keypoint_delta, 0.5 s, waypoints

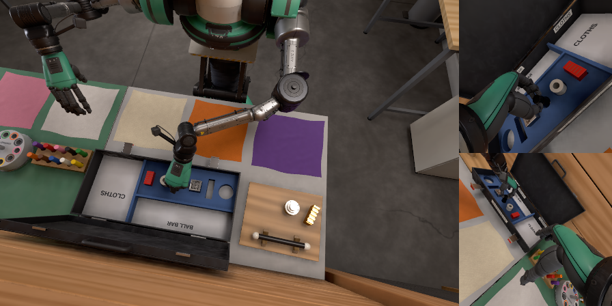R -444 627 425, 0 100 0, 27 0 -96, 96, tips 15 -12 123, 21 106 124, 4 106 125, -13 107 122, -28 104 102. L -168 808 194, 1 100 0, 40 0 92, 14, tips 15 -31 124, 23 -60 125, 6 -60 125, -10 -43 56, -22 -42 51. Base. Camera 1687, 1 94 35, 100 -1 0

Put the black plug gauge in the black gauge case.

R500500500 L500513500494499488505499513t502481494i498510496m500509496r500500500l500500500 B500500500
